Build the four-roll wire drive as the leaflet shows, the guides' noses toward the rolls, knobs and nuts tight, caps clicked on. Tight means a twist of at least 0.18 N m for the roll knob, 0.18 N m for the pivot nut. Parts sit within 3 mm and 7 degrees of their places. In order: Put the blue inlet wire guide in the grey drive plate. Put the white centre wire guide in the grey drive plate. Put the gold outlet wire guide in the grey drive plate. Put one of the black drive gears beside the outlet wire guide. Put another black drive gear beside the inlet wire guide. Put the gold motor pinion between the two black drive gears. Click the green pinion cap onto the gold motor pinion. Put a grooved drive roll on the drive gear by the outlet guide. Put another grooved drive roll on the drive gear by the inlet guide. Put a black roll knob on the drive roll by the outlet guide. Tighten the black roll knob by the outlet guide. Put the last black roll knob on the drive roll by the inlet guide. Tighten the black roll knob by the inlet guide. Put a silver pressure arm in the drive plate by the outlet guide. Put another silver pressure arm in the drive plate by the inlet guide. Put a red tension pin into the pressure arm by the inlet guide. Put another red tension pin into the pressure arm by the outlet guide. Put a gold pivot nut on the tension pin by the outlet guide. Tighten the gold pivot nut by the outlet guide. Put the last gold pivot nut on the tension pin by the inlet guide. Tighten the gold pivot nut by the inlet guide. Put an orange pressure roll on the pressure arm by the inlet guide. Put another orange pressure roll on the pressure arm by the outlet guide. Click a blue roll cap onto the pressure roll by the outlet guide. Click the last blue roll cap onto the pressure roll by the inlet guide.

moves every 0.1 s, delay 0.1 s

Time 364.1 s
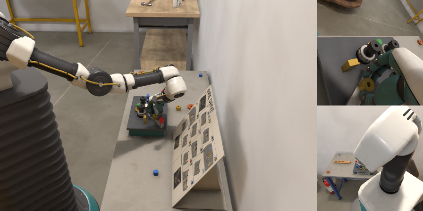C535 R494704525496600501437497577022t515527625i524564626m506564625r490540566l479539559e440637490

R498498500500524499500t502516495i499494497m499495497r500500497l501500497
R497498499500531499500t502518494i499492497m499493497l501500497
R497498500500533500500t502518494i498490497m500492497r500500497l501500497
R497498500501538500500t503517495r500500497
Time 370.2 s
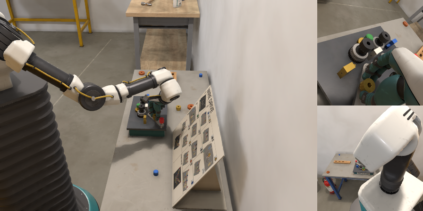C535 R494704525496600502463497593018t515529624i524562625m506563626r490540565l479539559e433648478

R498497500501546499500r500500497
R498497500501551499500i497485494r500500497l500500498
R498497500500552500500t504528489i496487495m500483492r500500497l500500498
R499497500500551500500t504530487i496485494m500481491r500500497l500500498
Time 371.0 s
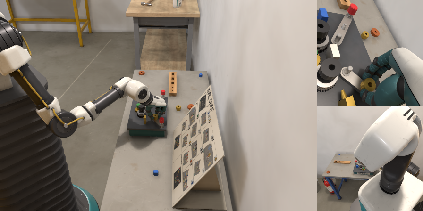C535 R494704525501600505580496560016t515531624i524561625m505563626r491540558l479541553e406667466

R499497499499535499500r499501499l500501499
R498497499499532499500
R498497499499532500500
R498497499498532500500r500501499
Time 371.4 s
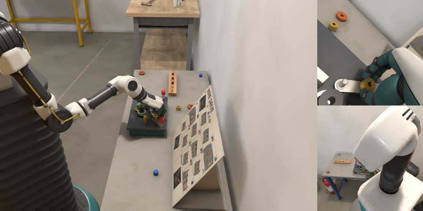C535 R494704525504600505599495512016t516531624i524562625m506563626r490542557l478542551e399670479

R498497499498532500500
R498497499499531500500
R498497499499526500500
R498497499499515500500
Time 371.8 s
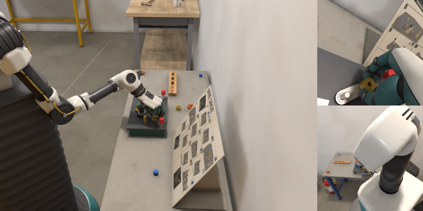C535 R494704525506600502595495468016t516531624i524562625m506563626r490542556l478542551e399669490

hold
hold
R498498500500500500500
Rt501530487r500501499
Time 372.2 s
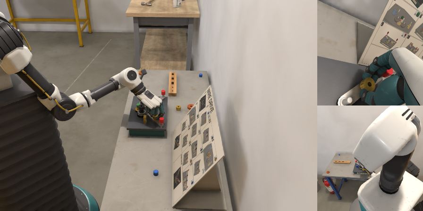C535 R494704525506600502590495456016t516531624i524562625m506563626r490542556l478542551e400668493

hold
hold
R499498500500500500500
hold
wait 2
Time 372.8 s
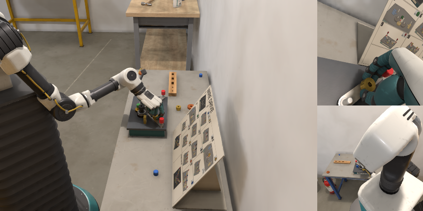C535 R494704525507600503590495456016t515531624i524562625m506563626r490543556l478542551e400668493

hold
R498497499499498501500t500516495i499492497m500490496
R498497499498495501500t500501500i500500501m500499500
R498497499498493501500t500498500i500502500m500502500
R498497500499488501500t500496500i499504500m500504500
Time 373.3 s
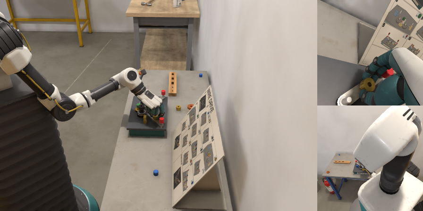C535 R494704525506600501592495460019t516529624i524563626m506564626r490543556l478542551e400668493

R499498499500470501500t499495499i499505499m500505499r500499502l500499501
R499498499501451501500t499496500i499505499r500496503l501498505
R499498499501443500500t499498500i500503500r500499505l500499503
R499497500501444500500m501500500r500499503l501498503
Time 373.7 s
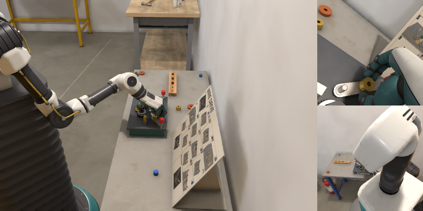C535 R494704525503600502600497496029t515525624i523568625m506569625r490541558l478541553e400669483

R499498501501446500500r500500506l501498503
R500498501502447501500i500499500
R500498501502448501500r500500504l500500502
R500497501502448501500
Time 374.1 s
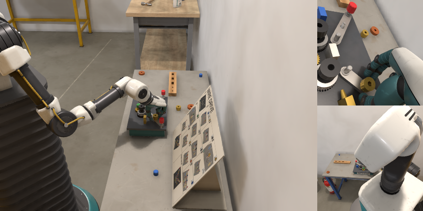C535 R494704525500600504576498565030t515524624i523569625m507569625r490540564l479538557e408666466

R499497501501449501500l500500501
R500497501501450501500l500500502
R500497502501451501500
R500497502501453502500
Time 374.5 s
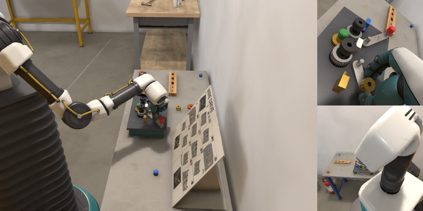C535 R494704524496600503507498600030t515524624i523569625m507569625r490540566l479539559e423657465

R498497502501464502500
R498497501501476501500
R498498500501484500500
R498497500500487500500
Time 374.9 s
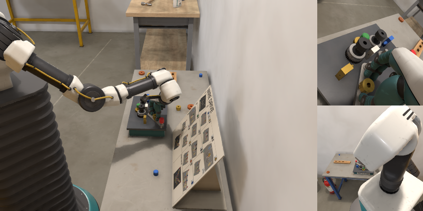C535 R494704525493600502465496594030t515524624i523569625m507569625r490540566l478539560e434648479

R498497500500487500500
R498498500500487500500
R499498500500487500500
R499498501499487500500
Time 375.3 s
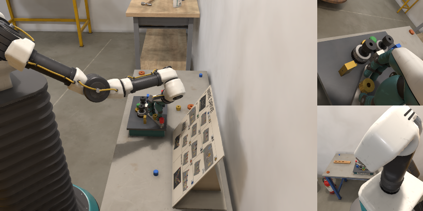C535 R494704525493600501446495584030t515524624i523569625m507569625r490540566l478539560e438641486

R499497501499489500500
R497497501500492500500e516460523
R496497499
hold
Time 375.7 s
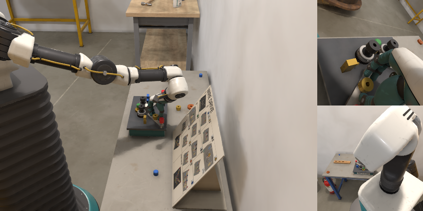C535 R495704525493600500435495576030t515524624i523569625m507569625r490540566l478539560e444628495

hold
hold
hold
hold
R497497500500501500500t500504500i500495500m500495500e497510495
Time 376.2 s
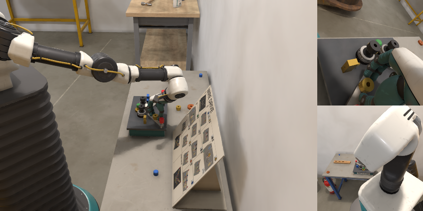C535 R495704525493600500435495576029t515524624i523569625m507569625r490540566l478539560e445626496

R497497500500502500500e493519490
R497498499500502500500t500504500i500495500m500495500
R496498499500503500500t500499500i500495500m500495500
R497497500500505500500i500497500m500495500
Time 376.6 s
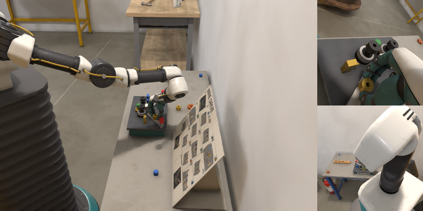C535 R495704525492600500436495577023t515526624i523564625m507564625r490540566l478539560e443631494

R497498499500508499500t500501500i500499500m500499500
R499498498500514499500t502516496i499495498m499496497r500500499l500501498
R498498498500521500500t503528491i498489495m499490494r500500497l501500497
R498498499500526500500t504533487i498484494m499484492l501501497
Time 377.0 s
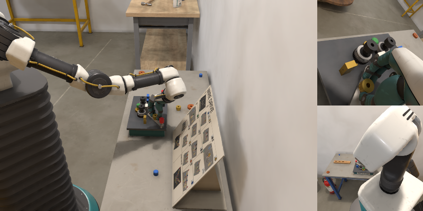C535 R494704525493600500446496584020t515527624i524562626m506562626r490540566l478539559e439640487

R498498500500531500500r500500497l501501497
R498498500500536500500i497484494m499483492r500500497
R497498500501538500500t508530488r500500497l500500498
R498497500501539499500r500500497l500500498
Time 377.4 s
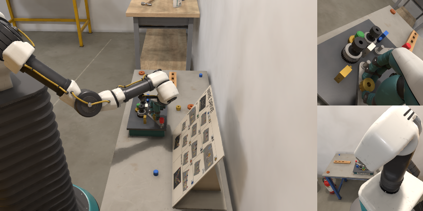C535 R494704525493600502484497599016t511530623i525561625m506562625r490540561l479540555e430652472

R498497500501538499500
R498498500500538499500t511530487r500501497l500501498
R498498501500539499500
R499497500500537499500
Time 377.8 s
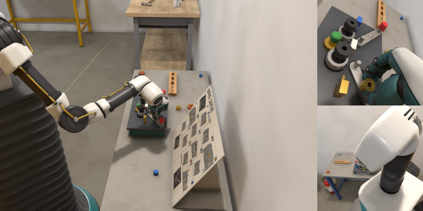C535 R494704525496600506535496593016t508531623i524560625m505562625r491540558l479540553e419660462

R499498500500493500500t515530488i497485494m501482491r499501499l500501498
hold
Rt513529488m500479490r499501499
hold
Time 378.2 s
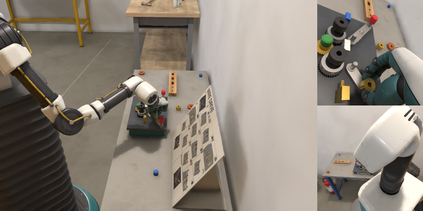C535 R494704525497600506544496590016t514531623i525561625m507563625r490542556l478542551e417661461

Rm497481491r500501499
hold
R497498500500503500500
R498498500500505500500
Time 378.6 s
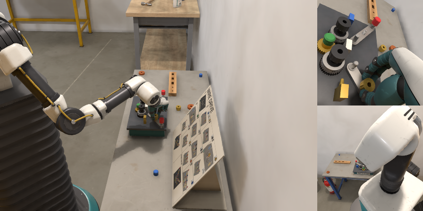C535 R494704525497600506542496591016t516530624i525560625m506563625r490543556l478542550e417661461

R498498500500507500500
R498498500500507500500
R498498500500506500500
hold
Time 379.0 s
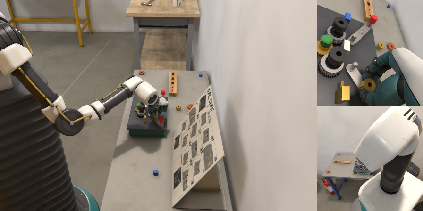C535 R494704525497600507548496587016t515530624i525560625m505563625r490543556l478542550e415662461

R499498500500503500500
R499498500500503500500
R499498500500503499500
R499498500500503499500
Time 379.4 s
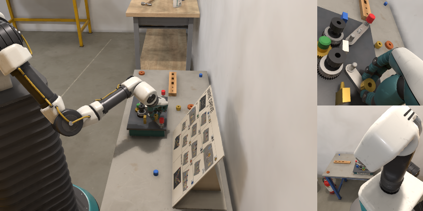C535 R494704525497600507552496585016t515530624i524560625m505563625r490543556l478542550e415662461

R500498499499503500500t499526489m500480490
R500498497499503500500t493518492i498490496m500484493
R499499495499503500500t492512495i498488496m500483493
hold
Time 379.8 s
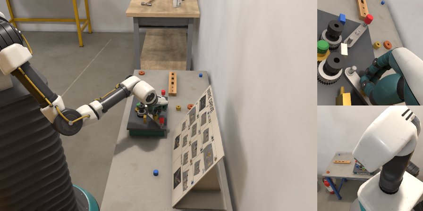C535 R494704526497600507555495583000t527549617i523556623m506560625r490543556l478542550e414663462

R499499495499502500500t492513494i497486495m499482492
R499500495499503500500t492514493i497485494m498481491
R498500495499505500500
R498500494499506500500t492515493i498485494m497481491
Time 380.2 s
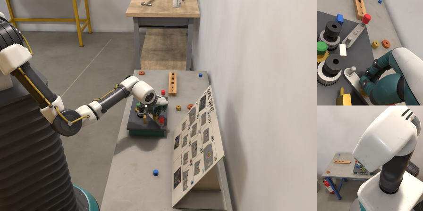C535 R494703526498600508558495582000t528549618i522555624m508560626r490543556l478542550e413663462

R499500494498507500500i497484494m494480491
R499500494498507500500t493516492
R499501494498507500500m497479490
R499501493498507500500t494516491i499482492m496479489
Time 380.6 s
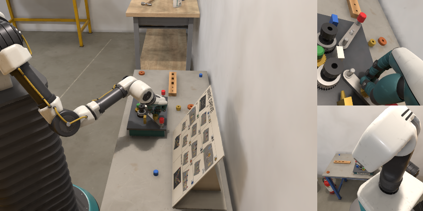C535 R494703527498600508564495577000t526549619i522555625m508560627r490543556l478542550e411664463

R499501492498507500500
R498501493498507500500m498479489
Rt493517491i490484493m499479489
Ri490484493
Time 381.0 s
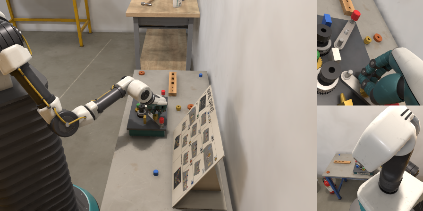C535 R494703527499600508570495571000t527549619i530555625m506559627r490543556l478542550e410665464

Ri493482492
hold
hold
R498502495i491483493m500478489
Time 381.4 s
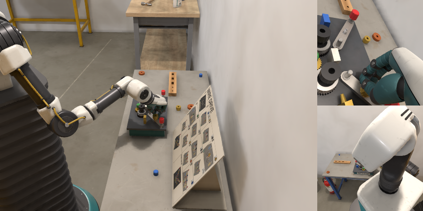C535 R494703527500600508572494569000t527550619i529555626m505559627r490543556l478542550e409665464

R499502497
R499499498
R498494497t493517491i493481492
R498488496
